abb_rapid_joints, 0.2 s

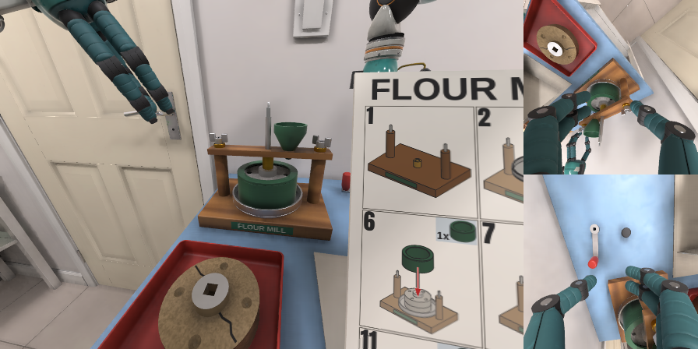R joints 115 70 -116 87 -66 70 60, 514 -338 980, 0 -2 -100, -85 52 -1, 40, tips 0 -29 145, 12 29 146, -12 28 146. L joints 108 62 -85 104 -71 59 84, 488 62 1056, 16 -40 -90, 93 37 0, 55, tips 0 36 146, 12 -36 147, -12 -36 146. Torso joints 478. Base. Head -14 24. Camera 198 -23 1066, 88 -23 -41, -25 -97 0
T_ROB_R: MoveAbsJ [114.7,70.5,-115.8,86.6,-65.7,69.8,60.3], vmax, fine, tool0;
T_ROB_R: g_MoveTo 39.9;
T_ROB_R: Set_thumb [0.0,-28.6,144.9];
T_ROB_R: Set_index [11.5,28.6,146.3];
T_ROB_R: Set_middle [-11.5,28.1,146.4];
T_ROB_L: MoveAbsJ [107.6,61.6,-84.9,103.5,-71.1,58.9,83.9], vmax, fine, tool0;
T_ROB_L: g_MoveTo 55.0;
T_ROB_L: Set_thumb [0.0,36.3,145.6];
T_ROB_L: Set_index [11.5,-35.8,146.9];
T_ROB_L: Set_middle [-11.5,-35.7,146.5];
Set_torso [478.0];
Set_base [0.0,0.0,0.0];
Set_head [-14.4,24.1];

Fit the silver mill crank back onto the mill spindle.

T_ROB_R: MoveAbsJ [109.8,72.4,-116.5,84.3,-66.9,66.4,57.5], vmax, fine, tool0;
T_ROB_R: g_MoveTo 42.9;
T_ROB_R: Set_thumb [0.0,-31.2,145.1];
T_ROB_R: Set_index [11.5,28.6,146.4];
T_ROB_R: Set_middle [-11.5,29.1,146.4];
T_ROB_L: g_MoveTo 54.9;
T_ROB_L: Set_thumb [0.0,36.6,145.6];
T_ROB_L: Set_index [11.5,-35.9,146.8];
T_ROB_L: Set_middle [-11.5,-36.0,146.4];
Set_base [-0.2,0.1,0.0];
